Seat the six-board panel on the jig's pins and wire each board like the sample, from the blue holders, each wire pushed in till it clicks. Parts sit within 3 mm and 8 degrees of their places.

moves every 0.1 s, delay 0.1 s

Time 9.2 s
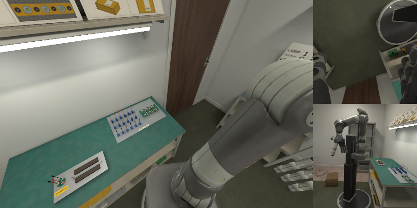C546 R654627267500600500401500489152t500408676i530590678m500590678r470590678e561528281 E493546

B500500578
B500500576
B500500573
B500500569
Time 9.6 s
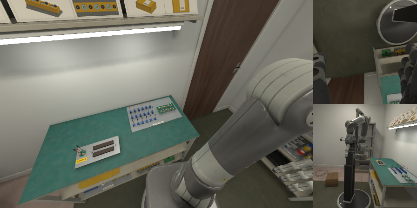C546 R654627267500600500401500489152t500408676i530590678m500590678r470590678e562528280 E493546

B500500565
B500500561
B500500556
B500500552
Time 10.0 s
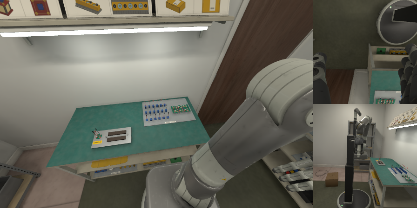C546 R654627267500600500401500489152t500408676i530590678m500590678r470590678e561528281 E493546

B500500546
B500500540
R500500499 B500500534
B500500528
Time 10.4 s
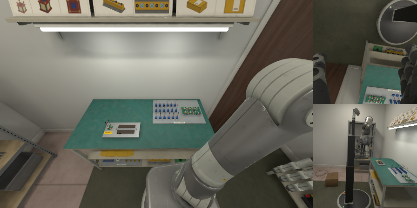C546 R654627267500600500401500489152t500408676i530590678m500590678r470590678e561528280 E493546

B500500522
B500500516
R500500499 B500500509
hold
